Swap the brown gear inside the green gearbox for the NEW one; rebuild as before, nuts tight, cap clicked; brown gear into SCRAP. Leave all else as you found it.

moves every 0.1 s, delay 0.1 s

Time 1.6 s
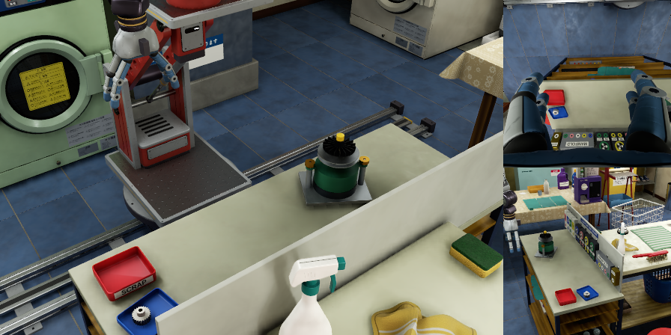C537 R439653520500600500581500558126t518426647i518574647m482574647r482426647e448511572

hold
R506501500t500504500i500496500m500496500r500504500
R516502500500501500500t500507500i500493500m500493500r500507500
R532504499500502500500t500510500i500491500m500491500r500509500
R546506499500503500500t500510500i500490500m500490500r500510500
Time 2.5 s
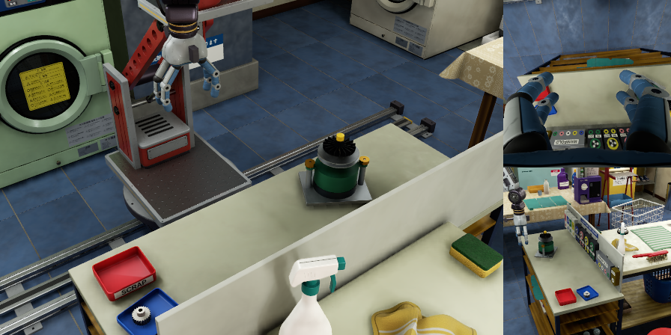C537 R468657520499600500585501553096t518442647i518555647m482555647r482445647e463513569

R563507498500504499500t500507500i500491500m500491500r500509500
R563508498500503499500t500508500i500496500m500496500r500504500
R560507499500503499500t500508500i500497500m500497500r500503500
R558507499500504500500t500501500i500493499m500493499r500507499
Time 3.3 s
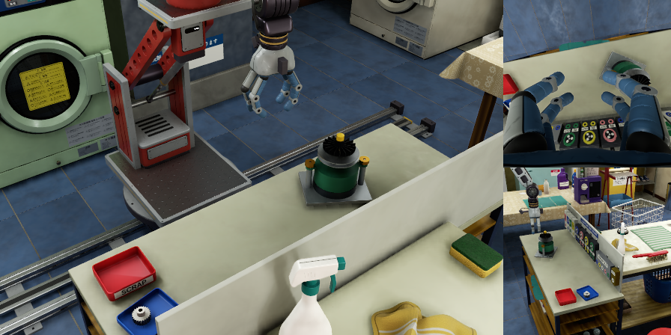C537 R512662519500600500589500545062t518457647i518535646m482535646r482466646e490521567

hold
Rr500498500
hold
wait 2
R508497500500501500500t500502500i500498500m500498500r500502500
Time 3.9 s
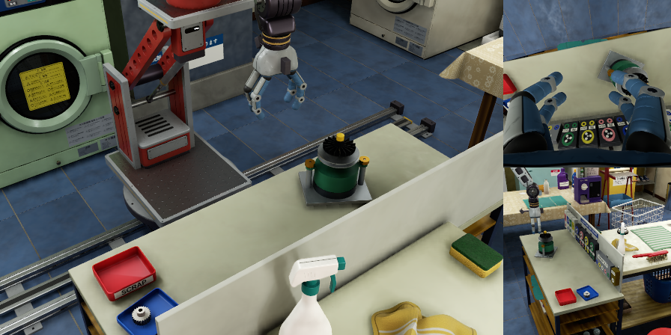C537 R513662519500600500589500545072t518456647i518544647m482544647r482456647e491521567

R517495499t500505500i500494500m500494500r500505500
R531497499500502500500t500508500i500491500m500491500r500509500
R543502498500503500500t500510500i500489500m500489500r500511500
R553507499500503500500t500511500i500489500m500489500r500512500
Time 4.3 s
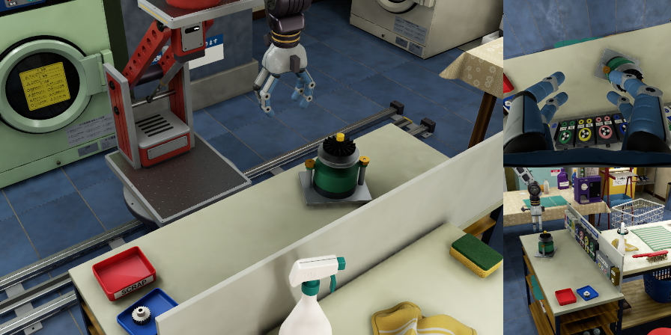C537 R520661518500600500590500543062t518461647i518539647m482539647r482461647e495522569

R555510499500503500500t500511500i500488500m500488500r500512500
R552512499500503500500t500511500i500488500m500488500r500511500
R545513499500503500500t500506498i500493498m500493498r500507498
R533512499t500517494i500478492m500478492r500523492
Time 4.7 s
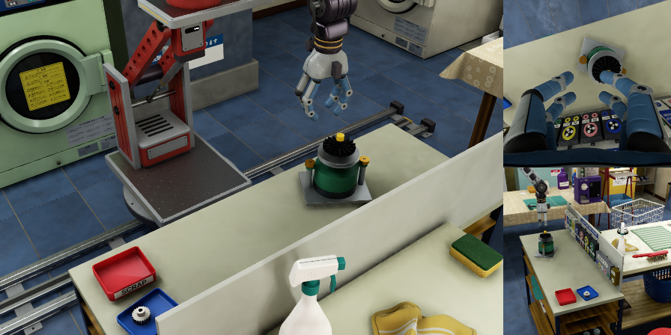C537 R543665518499600500592500539035t518475647i518525647m482525647r482475647e508530569

R521510499500501499500t500502500i500499500m500499500r500502500
R509506500500501499500t500506499i500492498m500492498r500509498
Rt500494503i500508504m500508504r500491504
R500500500
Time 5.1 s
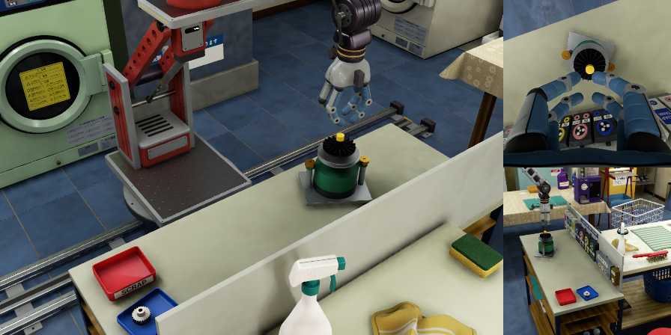C537 R553669518500600500593500537016t518483645i518515644m482515644r482486644e514536568

Rr500493502
hold
hold
hold
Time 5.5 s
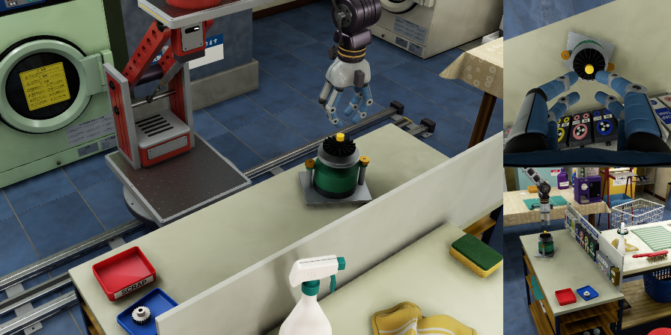C537 R553669518500600500593500537025t518480647i518520647m482520647r482480647e514536568

R503507497500501500500
R507516494500502500500
R506528495500502500500
R502534498
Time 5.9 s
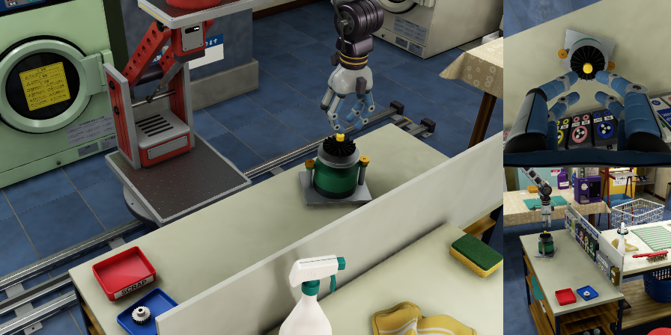C537 R555674516500600500594500535025t518479647i518520647m482520647r482479647e515539566

R500529500
R500519500t500502500i500498500m500498500r500502500
R500509500t500505500i500495500m500495500r500505500
Rt500505500i500495500m500495500
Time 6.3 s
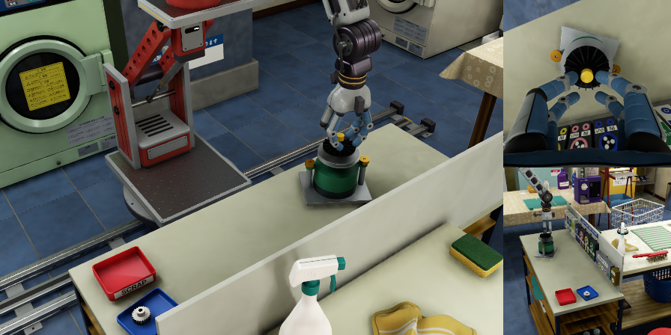C537 R555684516500600500594500534023t518481647i518520647m482520647r482480647e518547563

Rt500505500i500495500m500495500r500505500
Rt500505500i500495500m500495500r500505500
Rt500501500i500499500m500495500r500505500
Rt500500499m500495500r500505500
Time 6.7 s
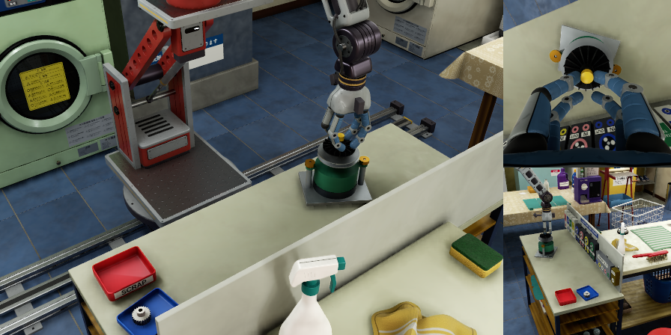C537 R555685516500600500594500534015t518485647i518516647m482513647r482486647e519548563

Rm500495500r500505500
Rm500495500r500505500
Rm500494500r500505500
Rt500506498i500490497m500492497r500508497
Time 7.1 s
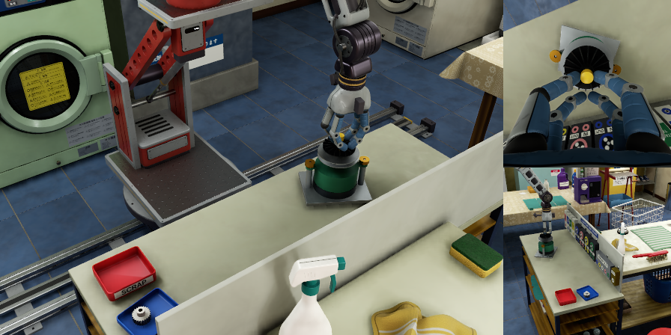C537 R555685516500600500594500534016t518484647i518516647m482508647r482492647e519548563

Rt500519491i500472486m500476485r500524485
Rt500529484i500458473m500463471r500538471
Rt500532480i500455467m500460466r500541466
Ri500457469m500460467r500540467
Rr500540468
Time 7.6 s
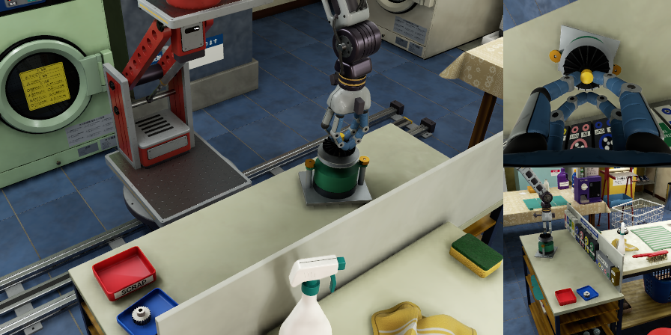C537 R555685516500600500594500534010t518487646i518513646m482504645r482495645e519548563

Rt500531481
hold
R500499500
R500496500
R500492500
R500489500
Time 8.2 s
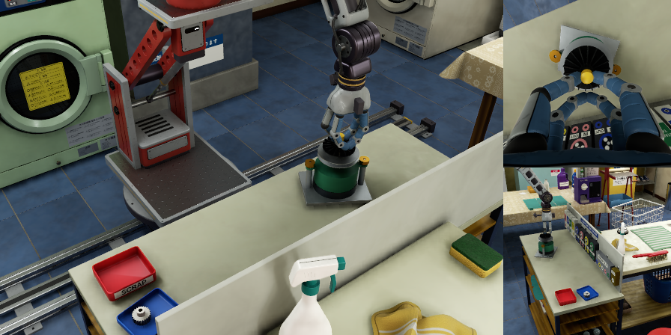C537 R555685516501600500594499534010t518487645i518513646m482504645r482495645e518548563

R500486500
R500488500
R500493500
R500496501
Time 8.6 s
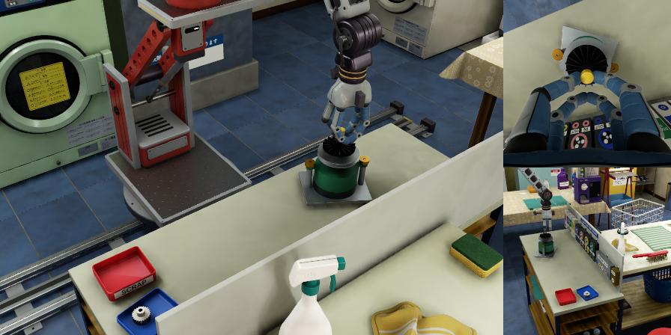C537 R555680516500600500594500534010t518487645i518514646m482504645r482495645e517545564

hold
hold
hold
R502495506t500526485i500461475m500466475r500534475
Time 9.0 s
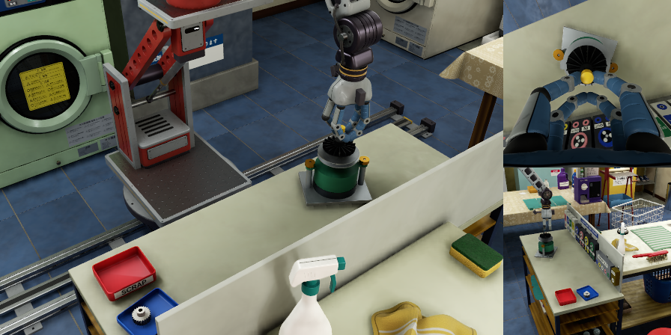C537 R555679516500600500594500534010t518487645i518514646m482504645r482495645e517544564

R505491515t500522488i500466480m500470480r500530480
R510492530t500520491i500470484m500474484r500527484
R514501542t500518492i500472486m500476486r500524486
R516513548t500517492i500474487m500478487r500522487
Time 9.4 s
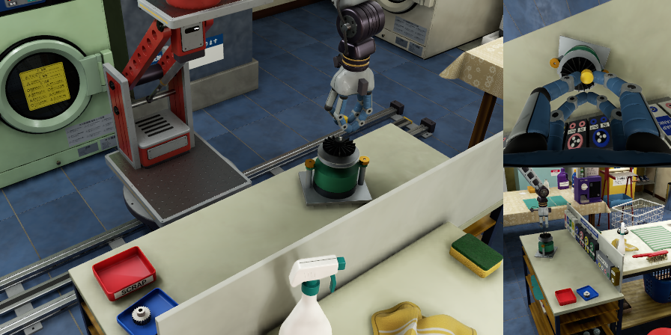C537 R558677525500600500594500534011t518486646i518514646m482504645r482495645e519540568

R516525548t500516493i500476488m500479488r500521488
R514537542t500515493i500477489m500480489r500520489
R511546533t500515494i500478490m500481490r500519490
R508553524i500479490m500482490
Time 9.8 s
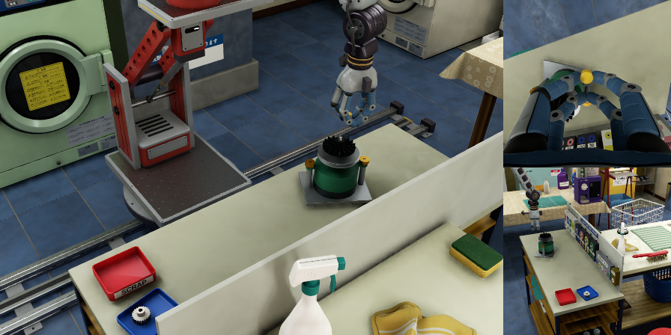C537 R564689544500600500594500534012t518486646i518514646m482505645r482495645e528542575

R506556517t500514494r500518490
R503554510i500480491
R501549505
R500537502m500483491r500517491
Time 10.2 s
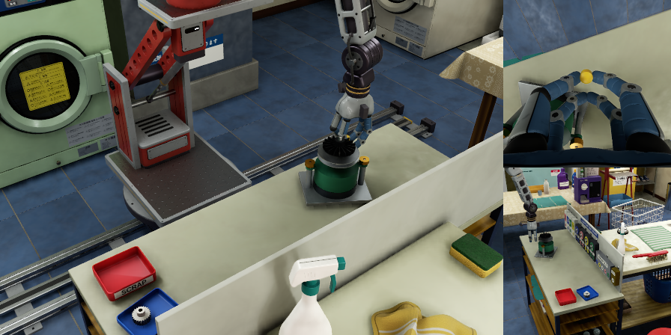C537 R566712551500600500594500534012t518485646i518513646m482505646r482494645e537560574

R501525500499499500500
R501511500i500481491
R500503500500500500500
hold
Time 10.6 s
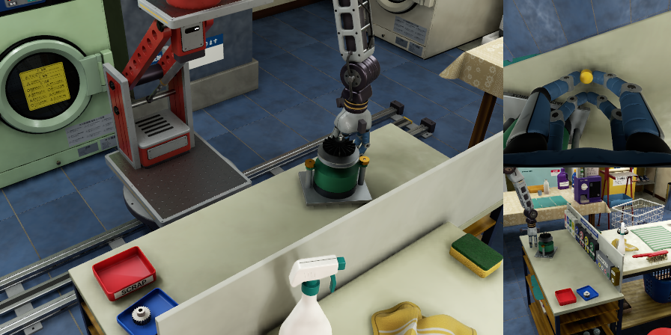C537 R566721551500600500594500535012t518485646i518514646m482505646r482494645e540570573

hold
R500501500
R500502500
R500504500
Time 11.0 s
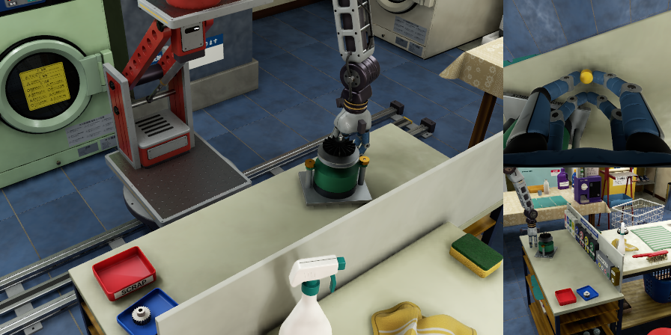C537 R566721551500600500594500535012t518486646i518514646m482505646r482494645e540570573

R500504500
R500504500
R500504500
R500500500
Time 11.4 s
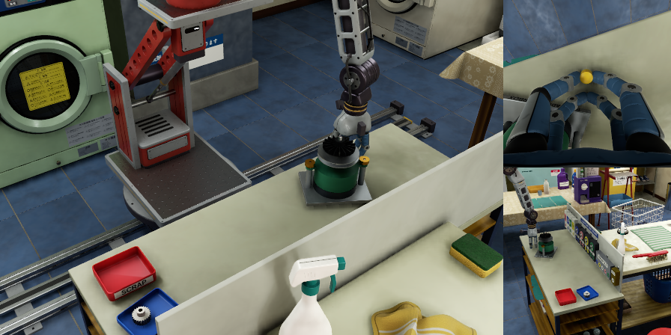C537 R566723551500600500594500535012t518486646i518514646m482505646r482494645e540571573

hold
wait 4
Rt500512495i500484494m500485493r500515493
Rt500505498i500493498m500494497r500506497
Rt500499500i500500501m500500499r500500499
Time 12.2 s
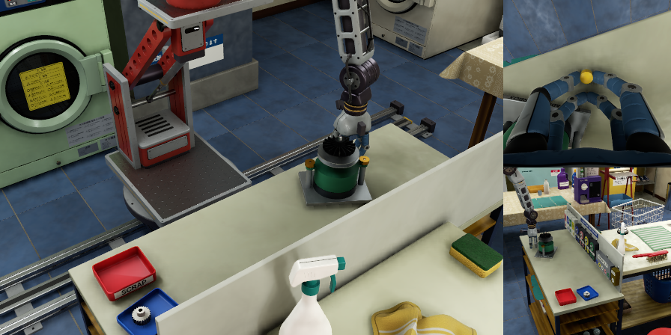C537 R566723551500600500594500535012t518486646i518514646m482505646r482494646e540571573

Ri500501500m500501500r500499500
hold
Rt500500499i500501500m500501500r500499500
Rt500498500i500503500m500502500r500498500
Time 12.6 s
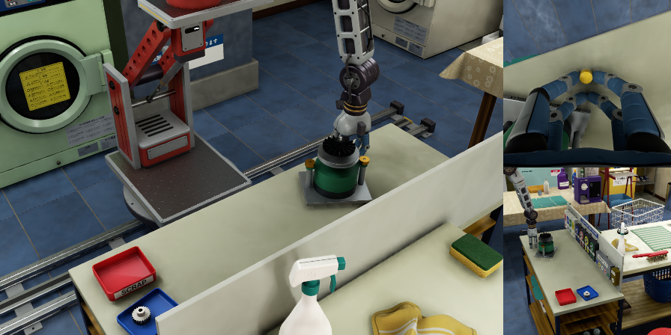C537 R566723551500600500594500535016t518483647i518515647m482507646r482492646e540571573

Rt500494500i500507500m500507500r500493500
Rt500493500i500510500m500512500r500488500
Rt500495500i500509500m500511501r500490501
R500499500i500507500r500493501
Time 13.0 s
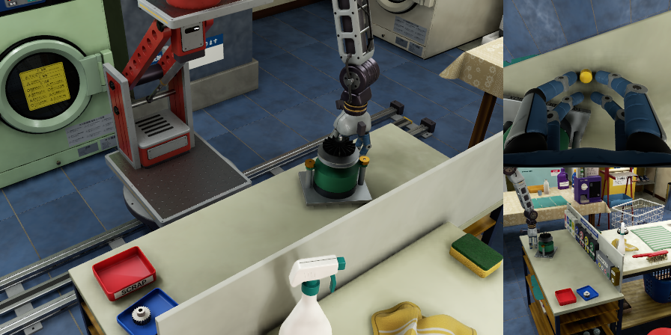C537 R566723551500600500594500535028t518477646i518521646m482515646r482484646e540571573

R500491500t500501500m500504500
R500481500t500499500i500503500m500506500r500495500
R500466499t500495500i500504500m500508500r500492500
R499455498t500491500i500506500m500510500r500490500
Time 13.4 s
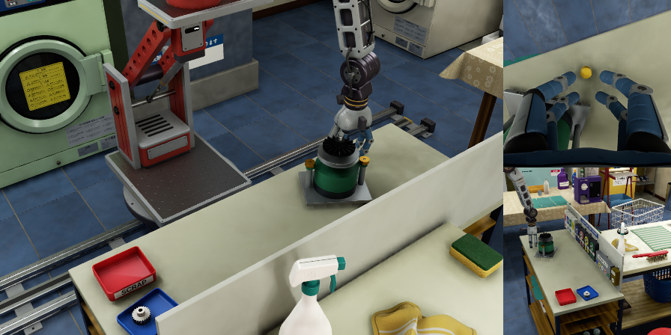C537 R566717551500600500594500535035t518476647i518527646m482522647r482478647e539568573

R497446494500498500500t500489500i500509500m500511500r500489500
R495444490500497500500t500489500i500510500m500512500r500488500
R492445483500496500500t500489500i500511500m500512500r500488500
R490449476500494500500t500489500i500512500m500512500r500488500
